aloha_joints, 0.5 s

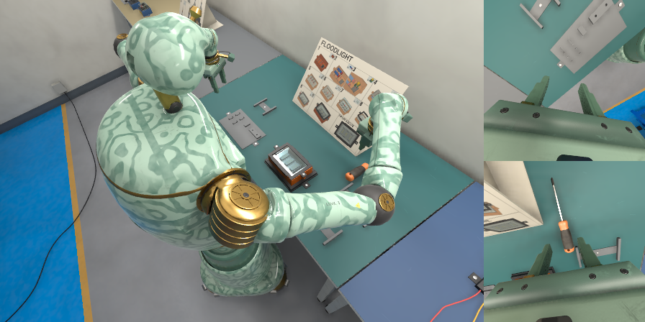R joints 68 23 -59 74 102 -121 -96, 565 -171 121, 1 1 -100, -1 -100 -1, 50. L joints 75 98 -76 128 118 -99 3, 314 433 191, 1 -1 -100, -85 -53 0, 58. Torso joints 346. Base. Camera 36 -443 855, 17 57 -81, 84 -51 -18
[1.314, 1.706, -1.325, 2.228, 2.066, -1.720, 0.048, 0.52, 1.193, 0.408, -1.034, 1.288, 1.773, -2.119, -1.684, 0.46, 0.346, 0.000, 0.000, 0.000]

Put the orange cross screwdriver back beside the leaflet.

[1.314, 1.706, -1.325, 2.229, 2.066, -1.720, 0.048, 0.52, 1.202, 0.408, -1.036, 1.286, 1.790, -2.131, -1.676, 0.46, 0.345, 0.000, 0.000, 0.000]
